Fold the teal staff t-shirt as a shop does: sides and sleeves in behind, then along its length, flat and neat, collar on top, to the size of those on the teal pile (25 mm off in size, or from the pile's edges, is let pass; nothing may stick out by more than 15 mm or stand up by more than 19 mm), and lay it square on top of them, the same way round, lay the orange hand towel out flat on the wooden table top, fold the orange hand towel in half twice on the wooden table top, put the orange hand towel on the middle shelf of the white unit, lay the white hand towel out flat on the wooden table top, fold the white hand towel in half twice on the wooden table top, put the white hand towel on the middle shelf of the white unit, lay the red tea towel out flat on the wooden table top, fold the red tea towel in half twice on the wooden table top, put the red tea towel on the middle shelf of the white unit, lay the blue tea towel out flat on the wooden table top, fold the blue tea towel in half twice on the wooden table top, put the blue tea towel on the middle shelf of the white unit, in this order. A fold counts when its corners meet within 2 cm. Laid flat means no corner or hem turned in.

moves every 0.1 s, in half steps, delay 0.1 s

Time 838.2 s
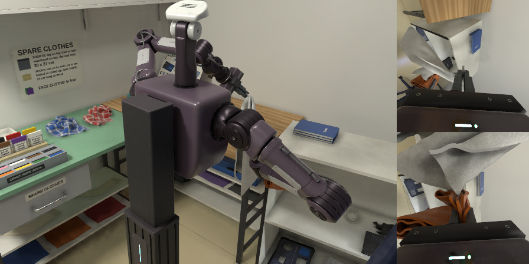C525 R591668553547547575525412540011e596637431 L560617588571565528550426544004e451567611

hold
hold
hold
hold
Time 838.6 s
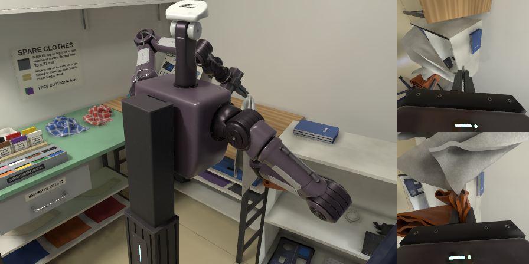C525 R591668553547547575525412540011e596637431 L560617588571565528550426544004e451567611

hold
hold
hold
hold
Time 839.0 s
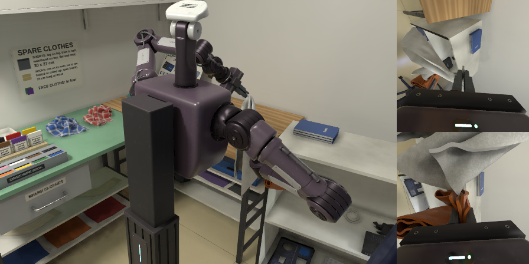C525 R591668553547547575525412540011e596637431 L560617588571565528550426544004e451567611

hold
hold
hold
hold
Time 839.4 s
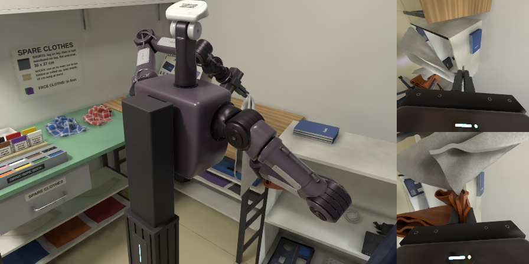C525 R591668553547547575525412540011e596637431 L560617588571565528550426544004e451567611

hold
hold
hold
hold
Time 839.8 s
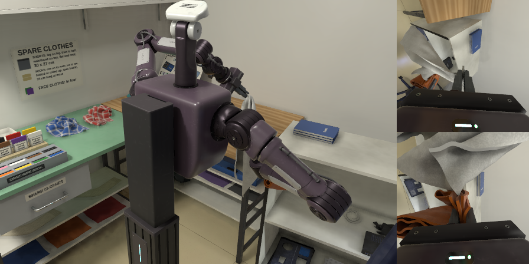C525 R591668553547547575525412540011e596637431 L560617588571565528550426544004e451567611

hold
hold
hold
hold
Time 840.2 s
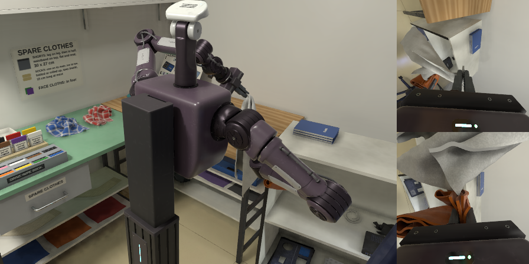C525 R591668553547547575525412540011e596637431 L560617588571565528550426544004e451567611

hold
hold
hold
hold
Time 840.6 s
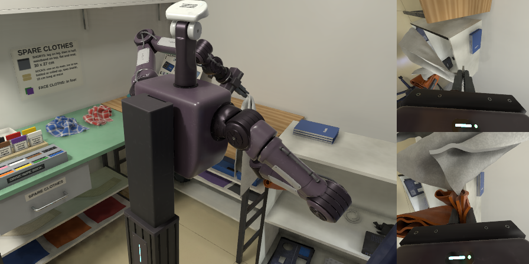C525 R591668553547547575525412540011e596637431 L560617588571565528550426544004e451567611

hold
hold
hold
hold
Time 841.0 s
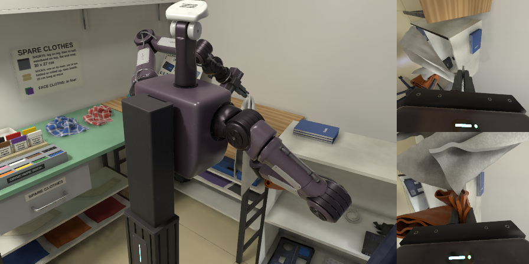C525 R591668553547547575525412540011e596637431 L560617588571565528550426544004e451567611

hold
hold
hold
hold
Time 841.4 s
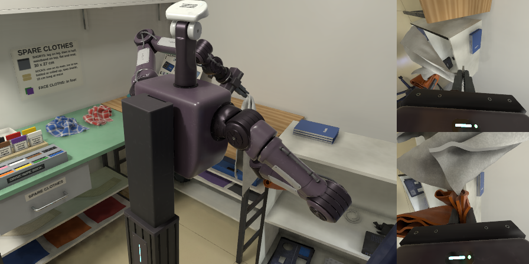C525 R591668553547547575525412540011e596637431 L560617588571565528550426544004e451567611

hold
hold
hold
hold
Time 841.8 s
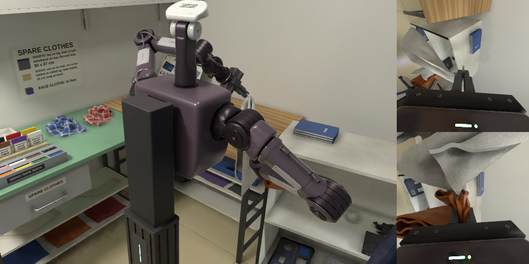C525 R591668553547547575525412540011e596637431 L560617588571565528550426544004e451567611

hold
hold
hold
hold
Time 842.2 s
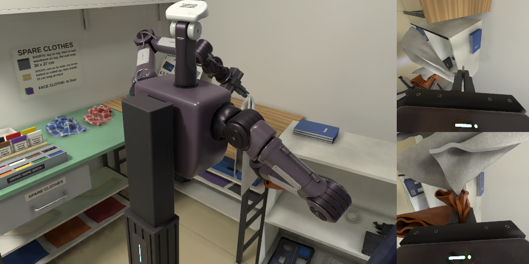C525 R591668553547547575525412540011e596637431 L560617588571565528550426544004e451567611

hold
hold
hold
hold
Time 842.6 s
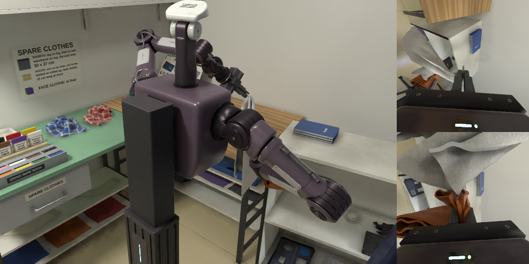C525 R591668553547547575525412540011e596637431 L560617588571565528550426544004e451567611

hold
hold
hold
R499508499 L499514496
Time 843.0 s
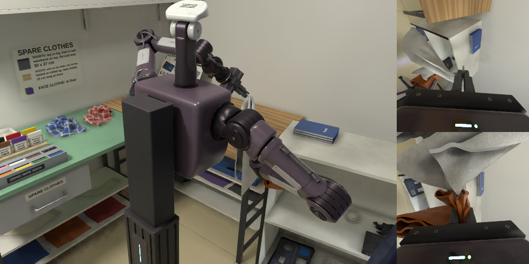C525 R591668553547547575525412540011e596637431 L560617588571565528550426544004e451567611

R501520499500500500500 L501530492500498500500
R504530499503498500500 L504548486501496501500
R507538496503498500500 L507562483501494501500
R507544496501498499500 L507568481
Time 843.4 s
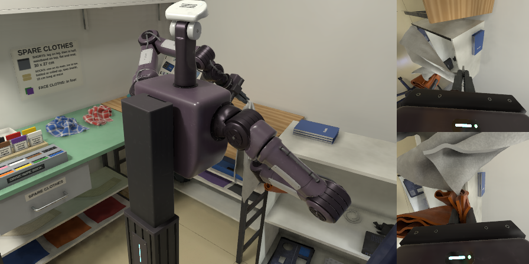C525 R593676553547546576524411539011e595637430 L562629585569565531549426546004e459569612

R509544498501498499500 L505568482503496500500e557510501
R507542499503498500500 L504568483503494500500e560508498
R506542498503498500500 L504568483500494500500e561514497
R507542496501498499500 L505568485500494500500
